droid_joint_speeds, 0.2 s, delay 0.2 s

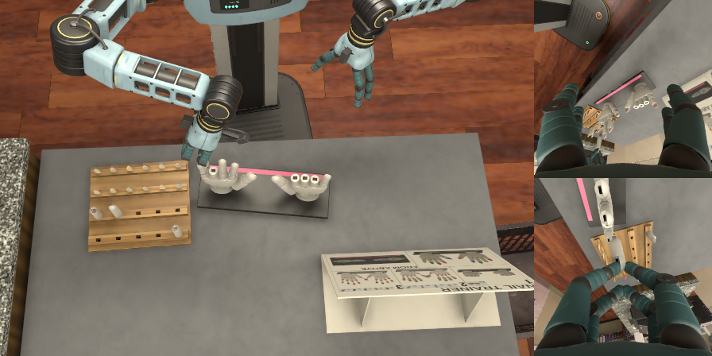R joints 115 34 -106 104 -83 103 -97, 456 -184 251, 5 -38 -93, 95 -27 16, 0, tips 19 -7 130, 19 9 131, -19 5 130, -19 -5 130. L joints 86 70 -61 139 104 -93 -74, 343 175 276, 15 -21 -96, 81 58 0, 112, tips 18 66 131, 19 -66 131, -19 -66 131, -19 66 131. Torso joints 718. Base. Camera 994 -103 1445, -35 6 -93, 16 99 0

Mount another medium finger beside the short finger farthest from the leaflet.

[-0.08, -0.01, -0.04, 0.02, -0.07, -0.07, 0.04, 1.00, 0.000, 0.000, 0.000, 0.000, 0.000, 0.000, 0.000, 0.000, 0.000, 0.000, 0.000, 0.000, 0.00, 0.01, 0.00, 0.01, 0.00, 0.00, 0.00, 0.00, 0.000, 0.000, 0.000, 0.000, 0.000, 0.000, 0.000, 0.000, 0.000, 0.000, 0.000, 0.000, 0.000, 0.000, 0.000, 0.00]
